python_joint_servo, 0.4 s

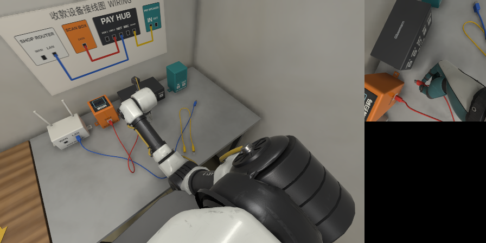R joints 21 -1 93 -1 -88 107, 561 -216 58, 50 57 -65, 4 -77 -64, 0, tips 16 35 124, 16 56 126, 6 44 68, -10 41 60, -22 41 54. Torso joints 387. Base. Head -43 52. Camera 57 -58 661, 44 -42 -79, -68 -74 1
arm.servo_j([0.362, -0.015, 1.626, -0.023, -1.539, 1.869])
arm.gripper.move(0.000)
arm.move_thumb(0.016, 0.035, 0.124)
arm.move_index(0.016, 0.056, 0.126)
arm.move_middle(0.006, 0.044, 0.068)
arm.move_ring(-0.010, 0.041, 0.060)
arm.move_little(-0.022, 0.041, 0.054)
torso.move(0.387)
base.move(0.000, 0.000, 0.000)
head.move(-0.745, 0.901)

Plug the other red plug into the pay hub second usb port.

arm.servo_j([0.365, -0.023, 1.622, -0.034, -1.538, 1.868])
arm.move_thumb(0.016, 0.039, 0.123)
arm.move_index(0.017, 0.051, 0.124)
arm.move_ring(-0.010, 0.041, 0.061)
arm.move_little(-0.021, 0.041, 0.054)
base.move(0.006, -0.029, -0.096)
